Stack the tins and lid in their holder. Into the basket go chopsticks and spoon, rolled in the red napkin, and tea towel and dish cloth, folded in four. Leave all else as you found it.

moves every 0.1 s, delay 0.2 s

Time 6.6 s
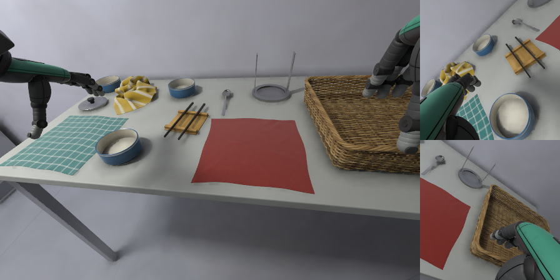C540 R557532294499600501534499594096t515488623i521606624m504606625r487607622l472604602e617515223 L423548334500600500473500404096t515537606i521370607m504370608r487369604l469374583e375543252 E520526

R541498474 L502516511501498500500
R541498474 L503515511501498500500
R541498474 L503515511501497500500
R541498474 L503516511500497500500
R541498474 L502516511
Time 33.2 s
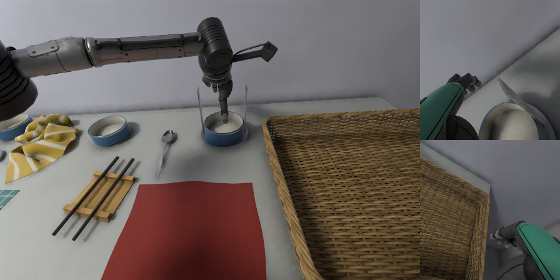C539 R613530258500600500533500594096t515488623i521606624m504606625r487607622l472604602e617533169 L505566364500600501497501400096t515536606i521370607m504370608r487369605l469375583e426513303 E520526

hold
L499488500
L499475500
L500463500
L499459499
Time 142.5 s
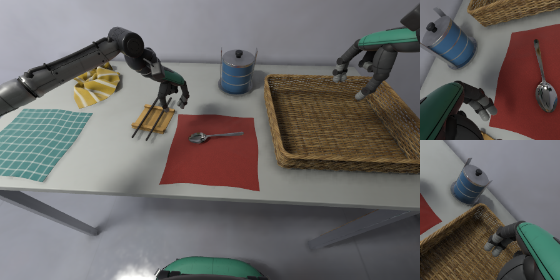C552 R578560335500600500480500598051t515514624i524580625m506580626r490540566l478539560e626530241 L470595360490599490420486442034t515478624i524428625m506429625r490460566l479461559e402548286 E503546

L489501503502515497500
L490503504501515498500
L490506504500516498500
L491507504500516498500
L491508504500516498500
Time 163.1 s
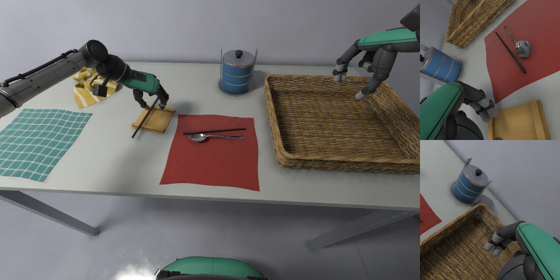C552 R578560335500600500480500598051t515514624i524580625m506580626r490540566l478539560e626531241 L451604368499599514400501491029t515475624i524431625m507431626r490460566l479461560e400550284 E503546

L486505504501517500500
L488506503501517501500
L492510502501513501500
L495514501501509501500
L497517501
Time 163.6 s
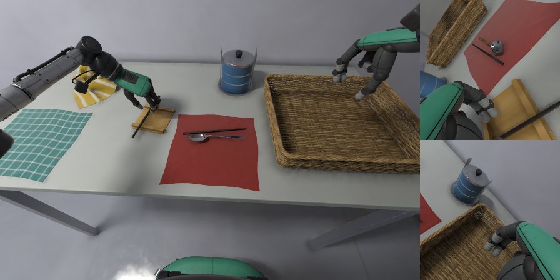C552 R578560335500600500480500598051t515514624i524580625m506580626r490540566l478539560e626530241 L445607370504599516402501521029t515475624i524431625m507431626r490460566l479461560e408551290 E503546

L499517500
L500511500500500500500
hold
L500500500
hold
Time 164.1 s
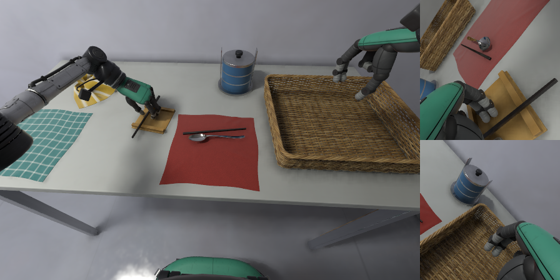C552 R578560335500600500480500598051t515514624i524580625m506580626r490540566l478539560e626531241 L444614370504599517403500524029t515475624i524431625m507431626r490460566l479461560e412553291 E503546

Lt500497500i500503500m500504500
Lt500494500i500505500m500506500
Li500505500
Lt500495500i500505500m500506500
Lt500496500i500505500m500506500
Lt500496500i500505500m500506500
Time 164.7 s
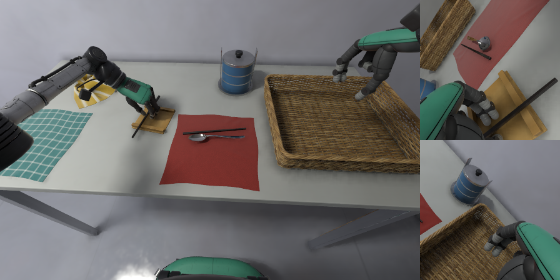C552 R578560335500600500480500598051t515514624i524580625m506580626r490540566l478539560e626530241 L444614370504599517403500524017t515469624i524437625m507438626r490460566l479461560e412553291 E503546

Lt500495500i500505500m500506500
Lt500495500i500505500m500506500
Lt500495500i500506500m500506500
Lt500500499i500506500m499501499
Lt500497499i500501499m499503498
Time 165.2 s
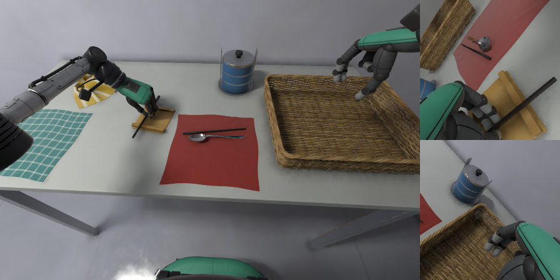C552 R578560335500600500480500598051t515514624i524580625m506580626r490540566l478539560e626531241 L444614370504599517403500524004t515464625i524444626m507446627r490460566l479461560e412553291 E503546

Lt500492497i499502498m499504497r500500499l500500499
Lt501489497m500505498r500500497l501500497
Lt501491497
Li499503499r500500497l501499497
Lt500492498i499504499r500500497l500500497
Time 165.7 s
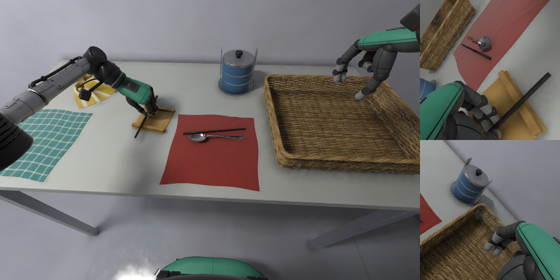C552 R578560335500600500480500598051t515514624i524580625m506580626r490540566l478539560e626530241 L444614370504599517403500524002t515463624i524445625m507447626r490460563l479461557e412553291 E503546

Lr500500497l500500498
Lr500500497l500500498
hold
hold
L500491499r499499499l500499499
L501483499
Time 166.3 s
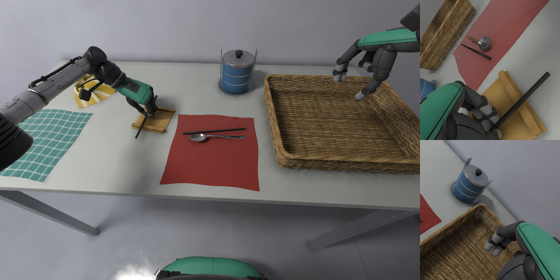C552 R578560335500600500480500598051t515514624i524580625m506580626r490540566l478539560e626530241 L444614370504599517403500524002t515463625i523445625m507447626r491460559l479461554e412553291 E503546

L504482498500497500500
L507486497500493500500r500499499l500499499
L510490496500490500500e483496490
L512493496500488500500
L514494495500487500500
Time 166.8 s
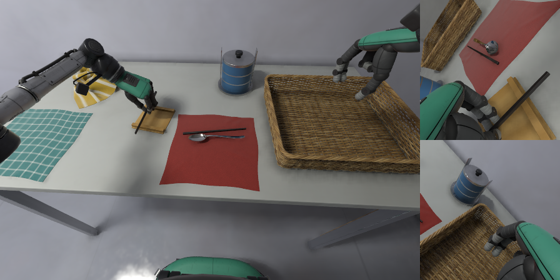C552 R578560335500600500480500598051t515514624i524580625m506580626r490540566l478539560e626530241 L446607370503599517402500518002t515463625i523445625m507447626r490459558l478459552e405551288 E503546

L515495495500487499500
L516495495501487499500
L516495495501487500500
L517495494500487500500
L518496494500487499500
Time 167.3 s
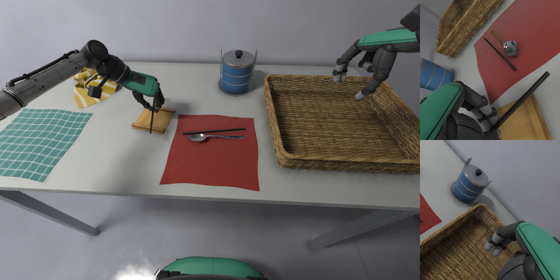C552 R578560335500600500480500598051t515514624i524580625m506580626r490540566l478539560e626530241 L454604367499598517400500494002t515463625i523445625m507447626r490459558l478459552e399550283 E503546

L518496494501487499500
L518496494501487500500
L518497494500487500500
L518497494500487500500
L518497494500487500500e499494501
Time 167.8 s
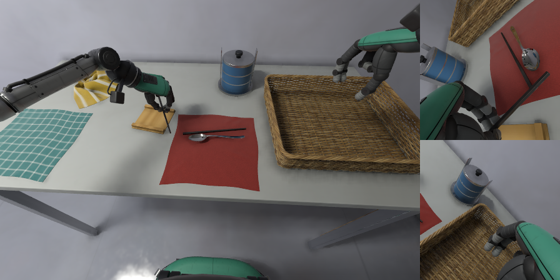C552 R578560335500600500480500598051t515514624i524580625m506580626r490540566l478539560e626531241 L463602364495598517405500470002t515463625i523445625m507447626r490459558l478459552e396550281 E503546

L517497495500487499500
L516497495500487499500
L516499494501487500500
L516500494501487500500
L516501495500487500500
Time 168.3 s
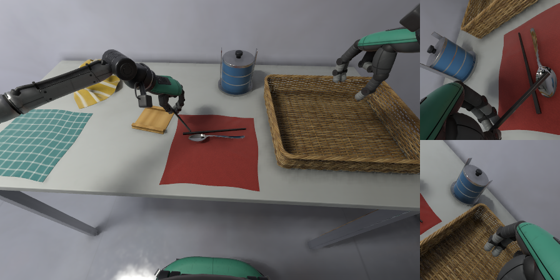C552 R578560335500600500480500598051t515514624i524580625m506580626r490540566l478539560e626531241 L472601361492599515415500448002t515463625i523445625m507447626r490459558l478459552e397548282 E503546

L516502495500487500500
L516502495500487500500
L516502495500486500500
L516502495500486500500
L516503495500487500500
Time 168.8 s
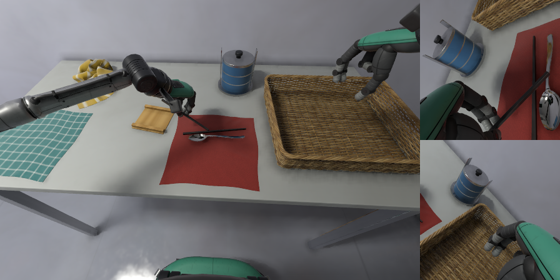C552 R578560335500600500480500598051t515514624i524580625m506580626r490540566l478539560e626531241 L480602358488599512430500429002t515463625i523445625m507447626r490459558l478459552e401550285 E503546

L515503494500487500500
L515503494500487500500
L516503495500487500500e516503509
L516503495501487501500
L515503495501487501500
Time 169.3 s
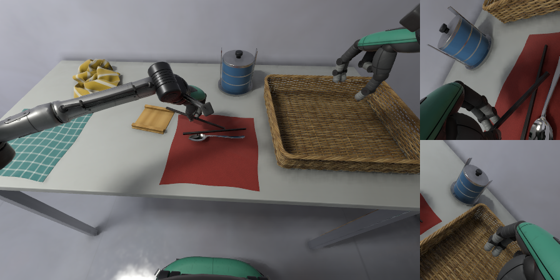C552 R578560335500600500480500598051t515514624i524580625m506580626r490540566l478539560e626531241 L488604355486599508450500414002t515463625i523445625m507447626r490459558l478459552e409554289 E503546

L515504494500487500500t499492498m499504499r500499499
L515504495500487500500
L515504495500487500500
L515504495500488500500
L514504496500489500500
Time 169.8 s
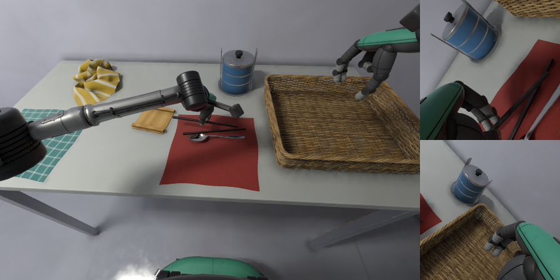C552 R578560335500600500480500598051t515514624i524580625m506580626r490540566l478539560e626531241 L496606352484599505472500404002t515463625i523445625m506446627r490458557l478459552e419557293 E503546

L511504496500490501500
L508502497500493501500
L506501498500495500500
L503501499
hold
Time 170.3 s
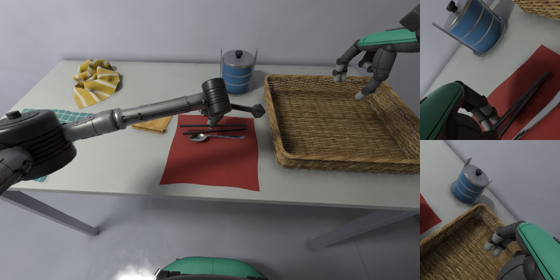C552 R578560335500600500480500598051t515514624i524580625m506580626r490540566l478539560e626531241 L502608350483598502489500401002t515463625i523445625m506446627r490458557l478459552e428559295 E503546

hold
hold
L500501500
L500503500
L500505500
L500507500
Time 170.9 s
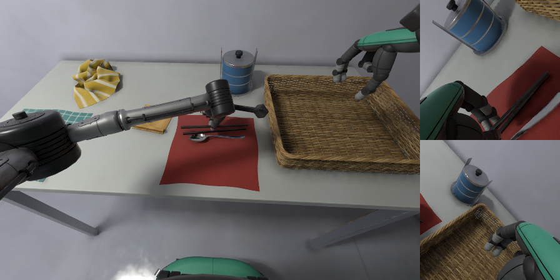C552 R578560335500600500480500598051t515514624i524580625m506580626r490540566l478539560e626531241 L503609350483599502491500400002t515463625i523445625m506446627r490458557l478459552e428560294 E503546

L500508500500501500500
L500508499
L500506500
L500504500e499498501
hold
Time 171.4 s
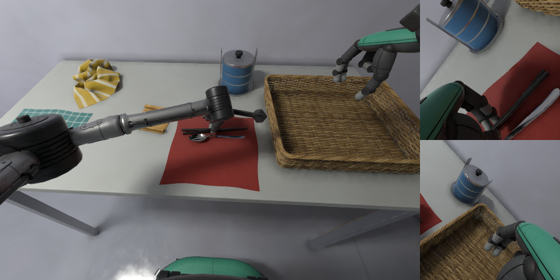C552 R578560335500600500480500598051t515514624i524580625m506580626r490540566l478539560e626531241 L503613350483599502490500401002t515463625i523445625m506446627r490458557l478459552e428561294 E503546

Lm500505497
hold
hold
Lt500496499i500502500m500502499
Lt500499500i500499500m500500501
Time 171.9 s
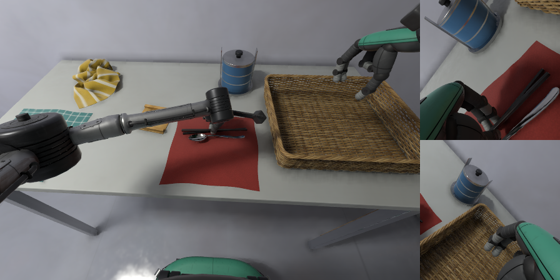C552 R578560335500600500480500598051t515514624i524580625m506580626r490540566l478539560e626530241 L503613350483599502490500401002t515463625i523445625m506447626r490458557l478459552e428560294 E503546

Lt500501500m500499500
Lt500502500i500498500m500498500
Lt500502500i500498500
Lt500503500i500497500m499497500
Lt500503500i500496500m500494500r500502502l500500502
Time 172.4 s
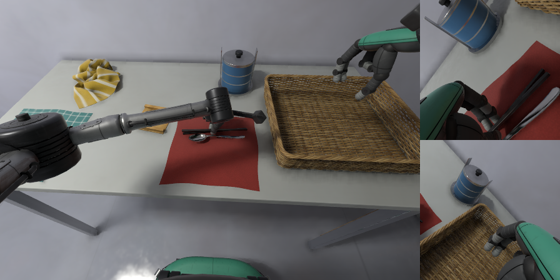C552 R578560335500600500480500598051t515514624i524580625m506580626r490540566l478539560e626530241 L503613350483599502490500401007t515465625i524443626m506444627r490458557l478459552e428560294 E503546

Lm500495499r500501504l500500503
Ll500501504
Lt501500499r500500502l501502505
Lr500500502l501502503
Lr500500502l501501503
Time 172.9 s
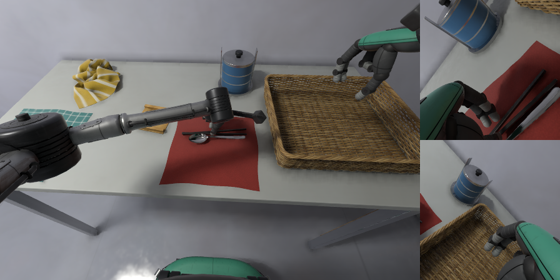C552 R578560335500600500480500598051t515514624i524580625m506580626r490540566l478539560e626530241 L503613350483599502490500401014t515468625i524439626m506439626r490459561l478460556e428560294 E503546

Lr500500502
L500500501r500500502
Lr500500502
Lr500500502
L500499500
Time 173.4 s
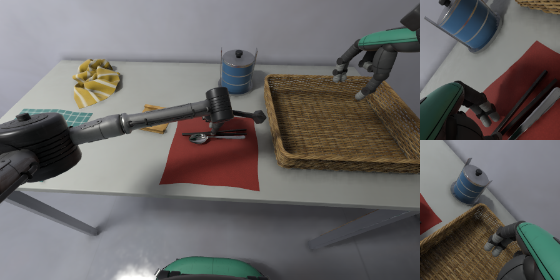C552 R578560335500600500480500598051t515514624i524580625m506580626r490540566l478539560e626530241 L503613350483599502490500401014t515468624i524439626m506439626r490459564l479461559e428561294 E503546

hold
Lr500500501
hold
hold
L499492500500501499500
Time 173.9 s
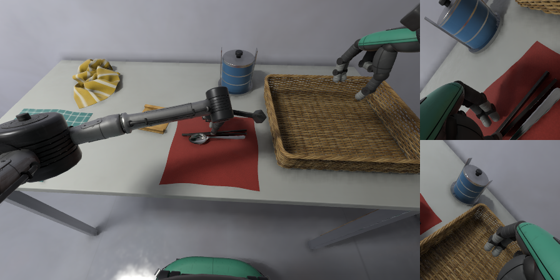C552 R578560335500600500480500598051t515514624i524580625m506580626r490540566l478539560e626530241 L503613350483599502490500401014t515468624i524439626m506439626r490459566l479461559e428560294 E503546

L497485501500502499500
L492482504500503498500
L487484507499505496500
L481487510498506495500
L476489513498506495500
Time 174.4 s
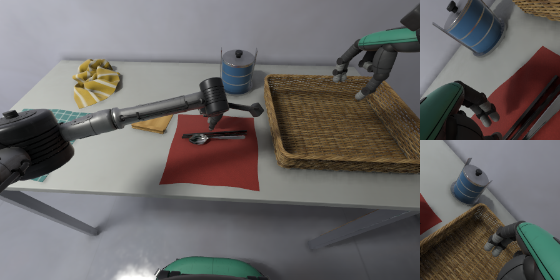C552 R578560335500600500480500598051t515514624i524580625m506580626r490540566l478539560e626530241 L500607352487599502485500401014t515468624i524439626m506439626r490459566l479461559e423558294 E503546

L472491516499507494500
L470492517499507494500
L471493516499506495500
L474495515499505496500e481492492
L479497512499504497500
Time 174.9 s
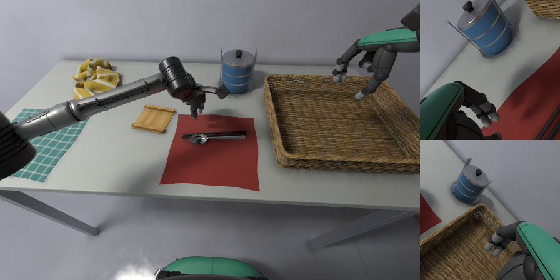C552 R578560335500600500480500598051t515514624i524580625m506580626r490540566l478539560e626530241 L486602360496600501473500404014t515468624i524439626m506439626r490459566l479461559e410555289 E503546

L485497509499503497500
L493499504
L497500501
hold
hold
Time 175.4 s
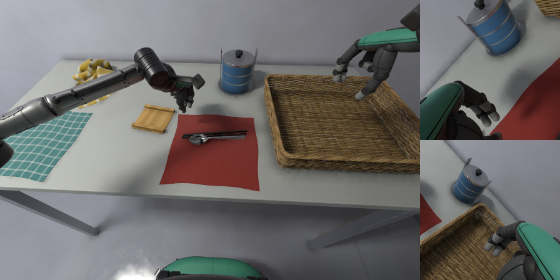C552 R578560335500600500480500598051t515514624i524580625m506580626r490540566l478539560e626530241 L480601364500600500468500405014t515468624i524439626m506439626r490459566l479461559e405553287 E503546

R490503505t500503500i500497500m500497500 Lt500503501i500497500m500497500
R480507510t500505500i500495500m500495500 L500501500t500508501i500491500m500492500
R471511515t500505500i500495500m500495500 L500502501t500511500i500489500m500489500
R466514518t500505500i500495500m500495500 L499503502
R462518519t500504500i500496500m500496500 L499503501
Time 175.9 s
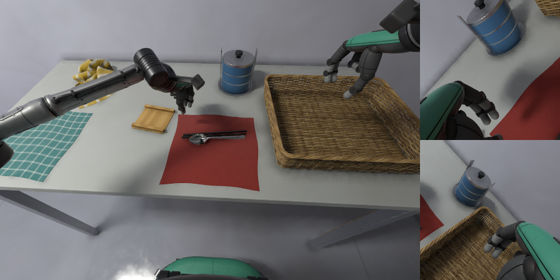C552 R571562339500600500479500598043t515518624i524575625m506575625r490540566l478539560e624532248 L480601364500600500469500405028t515475625i524432626m506431626r490459566l479461559e405553287 E503546

R461520519t500501500i500499500m500499500 L499504501
R462521519t500506499i500497499m500496499l501500499 L500504501
R463522519t500502500i500499500m500499500l501500500 L500504501
R466523518t500504499i500497499m500497499 L499504500
R468524517t500499500i500500501m500501500 L499505500
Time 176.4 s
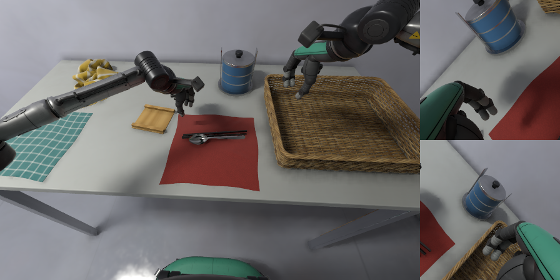C552 R551573349500600500480500598032t515524624i523571625m506570625r490540566l479539559e615538266 L479604365500600500469500405037t515479624i524428626m506427626r490459566l479461559e406554287 E503546

R470524516 L499505501
R473526514e480508519 L500505501
R480532512 L500507500
R486537509 L500510500
R489542507 L500512500
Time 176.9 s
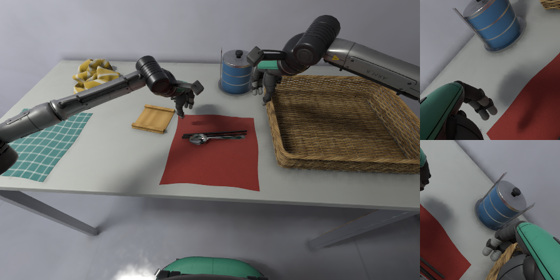C552 R536588358500600500480500598033t515523624i524571626m506571625r490540566l479539560e604543277 L479607365500600500469500405037t515479624i524428626m506427626r490459566l479461559e406555287 E503546

R491543507 L500511500
R492540506 L500511500
R494535504 L499510500
R496526503 L499507500
R498519502 L500505500
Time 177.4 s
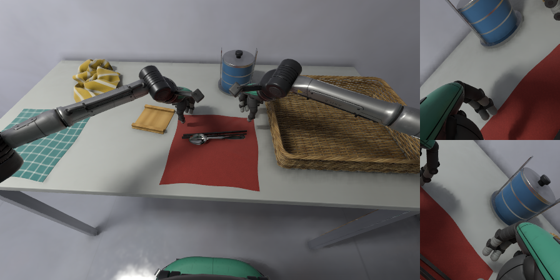C552 R531609361500600500479500598033t515523624i524571626m506571625r490540566l479539560e598552279 L479613366500600499469500405037t515479624i524428626m506427626r490459566l479461559e407558286 E503546

R499510501
hold
hold
hold
R500501500 L500502499
R500504500 L500504499
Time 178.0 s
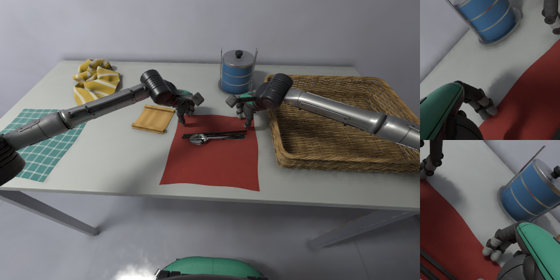C552 R530614362500600500480500598033t515523624i524571626m506571625r490540566l479539560e596554279 L479614366500600500469500405037t515479624i524428626m506427626r490459566l479461559e407558286 E503546

R500505499 L500506500
R500505499 L500505500
R500503500
Li500499500
Ri500500499
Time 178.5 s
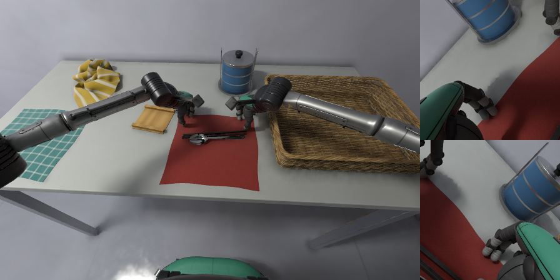C552 R530616362500600500480500598033t515523624i524571626m506571625r490540566l479539560e596555279 L479616366500600500469500405036t515479624i523428625m506427625r490459566l479461559e408559286 E503546

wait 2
Li500499500
Rt500504500i500497500m500496500 Lt500495500i500504500m500505500
R500501500
Ri500497500m500496500 Li500505500m500505500
Rt500503500i500497500m500496500 Lt500496500i500505500m500505500
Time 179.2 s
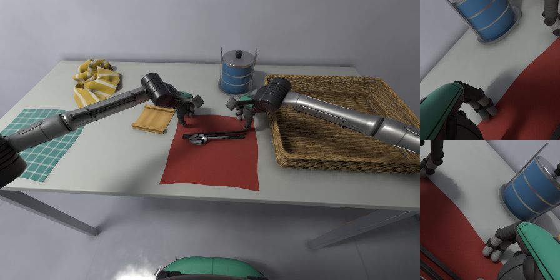C552 R530617362500600500480500598030t515524624i524569625m506569625r490540566l479539560e596555279 L479616366501600500469500405032t515477624i523429625m506430625r490459566l479461559e408559286 E503546

R501501499t500503500i500497500m500496500 L499502498t500496500i500505500m500505500
Rt500503500i500497500m500496500 Lt500496500i500505500m500505500
R500501499t499503500i500496500m500496500 L499502498t500496500i500505500m500505500
R500501498t499503500m500496500 L500502498t500496500i500505500m500505500
Rt500503500i500496500m500496500 L499502497t499496500i500505500m500505500
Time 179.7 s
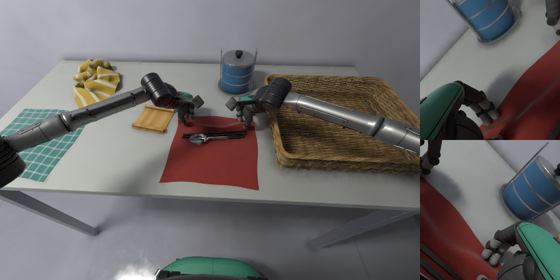C552 R530617362500600500480500598021t516528624i524565625m506563625r490540566l479539560e596555279 L479616366501600500469500405019t516471624i524437625m506437625r490459566l479461559e407559286 E503546

R500501499t500504500i500496500m500496500 Lt499496500i500505500m500505500
R500501499i500496500m500496500 L499502498t500495500i500505500m500505500
R500501498t500504500i500496500m500496500 L500502498t500495500i500505500m500505500
Rt500504500i500496500m500495500 L500502497t500495500i500505500m500505500
R500501498t500504500i500495500m500495500 Lt500495500i500505500m500505500
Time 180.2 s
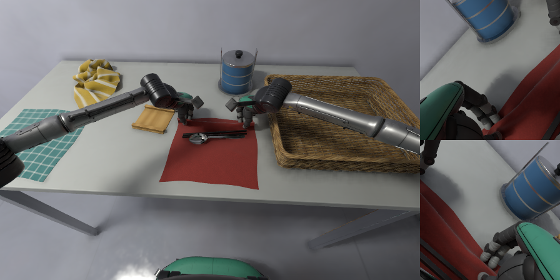C552 R530617361500600500480500598010t515533624i524559625m506557625r490540566l479539560e597555279 L479616365501600500469500405006t515465624i524445625m506445626r490459566l479461559e407559285 E503546

Rt500504500i500495500m500495500 L499502498t500495500i500505500m500506500
Rt500504500i500495500m500495500 Lt500494500i500505499
Rt500504500i500494500m500495500 Lt500492499
Rt500505500i500494499 Lt500491497i499504498m499504497
Rt500506500i499494499 Lt501482494i497508497m499509495r500500498l500500498
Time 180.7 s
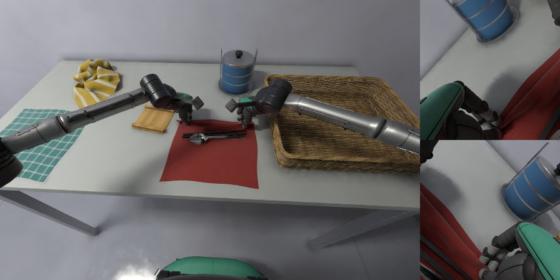C552 R530617360500600500480500598000t515537625i524553626m506551626r490540566l479539560e597555279 L479616364501600500469500405000t515463626i525450626m507450627r490459566l479461559e406559285 E503546

Rt500506498i499496499m499496498 Lt502475490i495512495m498513493r500500497
Rt501515495i497492497m499492496r500500498l500501498 Lt502474489i495513494l501500497
Rt502523491i496489496m498488494r500500497l500500497 Lm497513493r500500497
Rt502526489i496488495m498487493 Li497514494r500500497l501499497
Rr500500497l501500497
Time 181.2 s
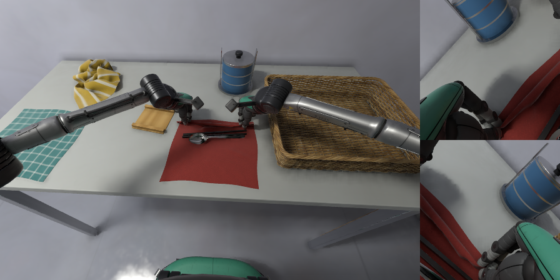C552 R530616360500600500480500598000t515538625i524550626m506549626r490540565l479539558e597555279 L479616364501600500469500405000t516462626i523449626m508451626r490459563l479461557e406559285 E503546

Rr500500497 Lr500500497l500500498
Rl501501498 Ll500500498
Rr500500497l500500498 Lr500499497l500500498
Rl500500498 Ll500499498
Rr500501497l500500498
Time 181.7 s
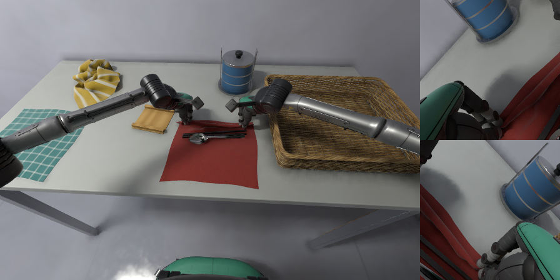C552 R530616360500600500480500598000t516538625i525548625m508549626r491540560l479540555e597555279 L479616364501600500469500405000t517461625i525450626m507452626r490460559l479460553e406559285 E503546

Rl500501498 Lr499499498l500499499
Ll500499499
Rr499501499l500501499 Lr499499499
Rl500501499 Lr500499499
Rr499501499
Rr500502499
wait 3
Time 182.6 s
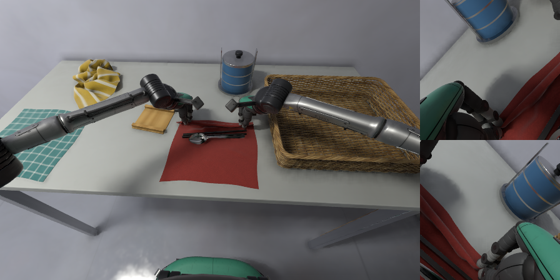C552 R530616360500600500480500598000t516538625i525548625m508549626r490543556l478541551e597555279 L479616364501600500469500405000t517461625i525450626m507452626r490457556l478459551e406559285 E503546

hold
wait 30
R500498499t502530487i494488495m496486492 L499498498t501471487i494515494m498513492
R500493497t503532485i494487494m496485491 L499493496t502468485i494516493m498514491
R500488495t503533485 L499487494
R500485492i497485493m497485491 L499484491m498514491e492491499
